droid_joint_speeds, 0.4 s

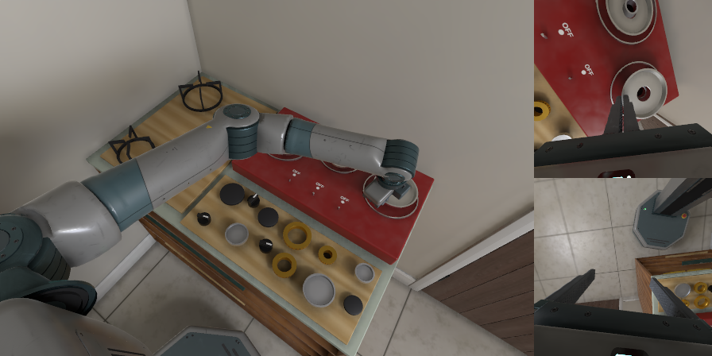R joints 91 75 -67 141 -71 105 -111, 361 -357 296, -1 0 -100, 0 100 0, 128. L joints 77 15 -81 75 60 -83 -30, 770 44 117, 32 0 -95, 95 1 32, 4. Torso joints 712. Base. Camera 256 -64 827, 36 43 -83, 77 -64 0

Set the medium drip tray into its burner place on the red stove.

[0.00, 0.00, 0.00, 0.00, 0.00, 0.00, 0.00, 0.00, -0.03, -0.01, -0.01, -0.04, -0.01, 0.02, -0.02, 1.00, 0.000, 0.000, 0.000, 0.000]
